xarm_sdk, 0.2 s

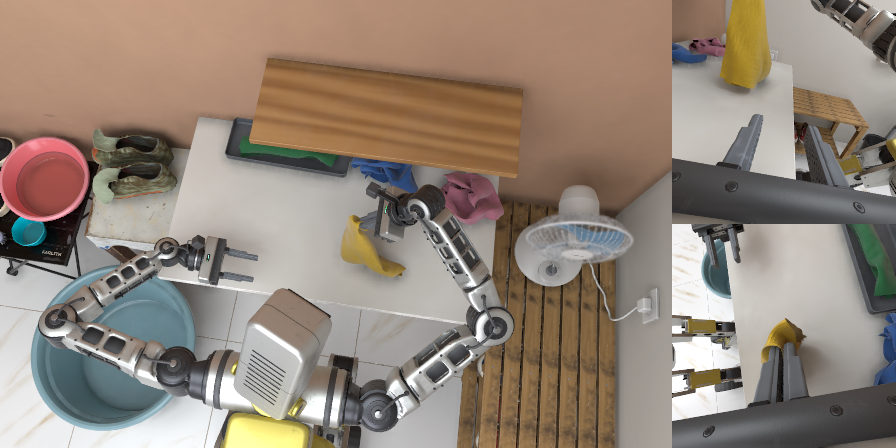R 442 -136 1020, 0 57 -82, 100 0 0, 3. L 331 135 872, 0 -98 -18, -100 0 0, 45. Base. Camera -19 -168 2320, 32 7 -94, 16 -99 -2
right.set_servo_cartesian([442.3, -135.7, 1019.7, 179.9, -34.9, 89.9])
right.set_gripper_position(20)
left.set_servo_cartesian([330.7, 134.9, 872.4, -179.9, -79.9, -89.8])
left.set_gripper_position(347)
base.move(0.0, 0.0, 0.0)

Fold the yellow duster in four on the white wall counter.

right.set_servo_cartesian([441.5, -134.5, 1019.7, 180.2, -35.0, 90.1])
right.set_gripper_position(33)
left.set_servo_cartesian([330.5, 134.6, 872.4, -179.9, -79.9, -89.9])
